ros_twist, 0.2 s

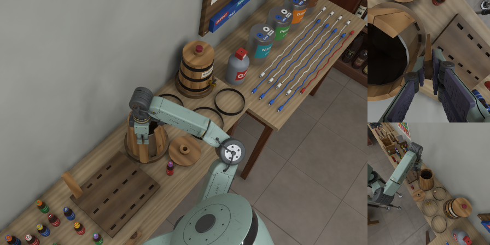R 637 57 210, -7 3 -100, -93 35 8, 10. Base. Camera -23 193 1496, 46 -21 -86, -33 -94 6

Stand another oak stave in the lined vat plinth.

twist: {linear: {x: 0.065, y: -0.021, z: -0.005}, angular: {x: 0.00, y: 0.00, z: 0.00}}
gripper: {position: 0.000}
cmd_vel: {linear: {x: 0.000, y: 0.000}, angular: {z: 0.00}}
